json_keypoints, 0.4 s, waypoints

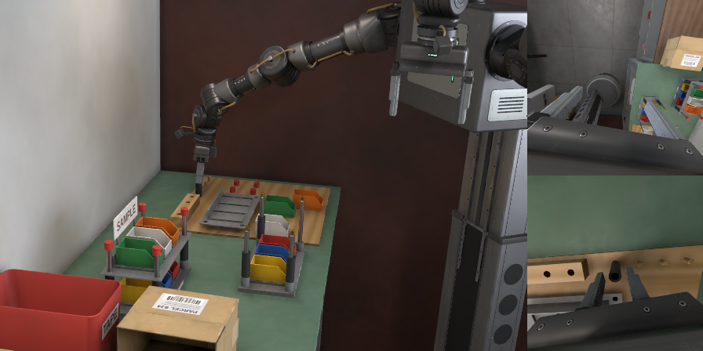R 505 -683 75, 10 -4 -99, -38 -93 0, 38. L 400 369 546, 0 0 -100, 76 -65 0, 110. Base. Camera 1140 1410 840, -36 -87 -33, -93 37 4
{"right": {"points": [493.4, -677.6, 194.1, 515.7, -655.8, 74.7, 494.1, -709.2, 74.8]}, "left": {"points": [400.7, 369.5, 666.0, 449.9, 327.4, 545.8, 350.7, 411.5, 546.2]}, "base": [0.0, 0.0, 0.000]}

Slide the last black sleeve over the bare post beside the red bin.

{"right": {"points": [493.4, -677.2, 194.3, 509.0, -673.2, 74.9, 501.5, -691.7, 75.0]}, "left": {"points": [400.6, 369.7, 665.9, 449.6, 327.3, 545.8, 351.5, 412.6, 546.0]}, "base": [0.0, 0.0, -0.001]}
